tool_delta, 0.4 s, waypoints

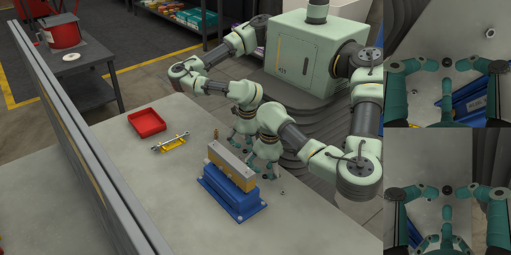R 148 755 854, 0 100 0, 99 0 -11, 31, tips 0 -23 133, 20 11 132, -20 12 133. L 197 755 721, 0 100 0, 34 0 -94, 31, tips 0 23 132, 20 -12 132, -20 -12 132. Base. Camera 777, -4 60 80, 100 7 0

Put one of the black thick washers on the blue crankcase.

R500500523500500500501t500500500i500500500m500500500 L501501522500500500499t500500500i500500500m500500500 B500500500
